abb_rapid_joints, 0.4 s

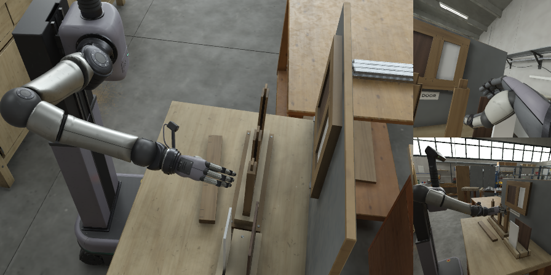R joints 45 119 112 122 -37 26 0, 458 -442 1121, 80 20 -56, 54 -65 54, 56, tips 13 5 104, 17 73 106, 3 74 106, -10 74 102. Torso joints 827. Base. Camera 472 -1095 1969, -6 67 -74, 100 8 -1
MoveAbsJ [44.7,119.3,112.0,121.8,-36.9,26.1,0.3], vmax, fine, tool0;
g_MoveTo 56.4;
Set_thumb [12.7,4.7,104.3];
Set_index [17.5,73.4,105.5];
Set_middle [3.4,74.0,105.6];
Set_ring [-10.3,74.5,102.4];
Set_torso [826.6];
Set_base [0.0,0.0,0.0];

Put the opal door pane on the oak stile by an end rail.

MoveAbsJ [60.6,110.0,116.1,93.3,-53.1,-27.0,-16.9], vmax, fine, tool0;
g_MoveTo 56.5;
Set_thumb [12.6,5.1,104.3];
Set_index [17.4,73.7,104.8];
Set_middle [3.5,74.2,105.6];
Set_ring [-10.3,74.7,102.4];
Set_base [0.0,0.1,0.0];
